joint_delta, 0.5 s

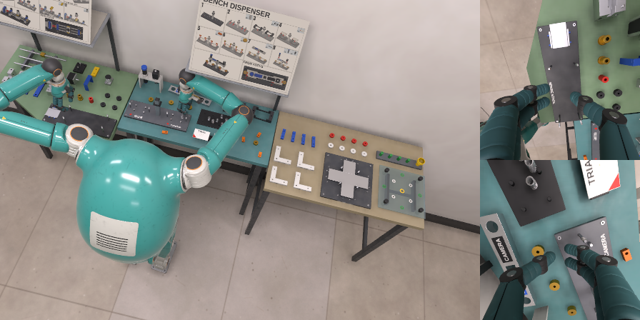R joints 109 51 -70 98 -88 93 89, 509 -78 856, -1 -1 -100, -96 29 1, 13, tips 0 -16 145, 12 15 147, -12 15 146. L joints 111 128 -72 133 -67 89 21, 314 406 948, 1 0 -100, 98 -18 1, 30, tips 0 24 146, 12 -23 146, -12 -23 146. Torso joints 372. Base. Camera -600 -367 2462, 49 -1 -87, 21 -97 13

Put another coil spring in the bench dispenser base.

R446640521548507484559502t500500500i500501500m500501500 L500500499500500500499499t500500500i500500500m500500500 B500500500
